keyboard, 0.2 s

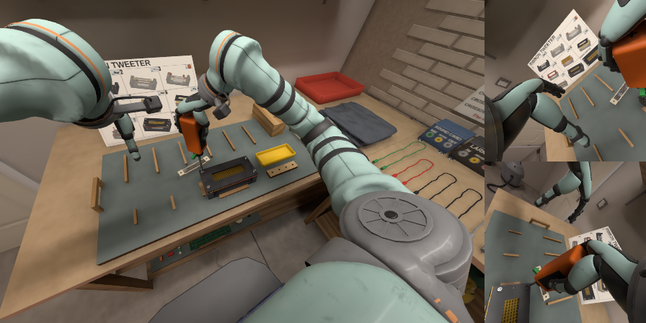R -103 279 319, -2 100 -1, -97 -1 24, 36, tips 15 14 104, 17 63 105, 3 62 105. L -221 257 259, 0 100 0, 51 0 -86, 81, tips 13 10 103, 18 -89 104, 3 -90 105. Base. Camera 515, 5 77 64, 100 -7 0

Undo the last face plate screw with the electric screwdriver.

R> x15
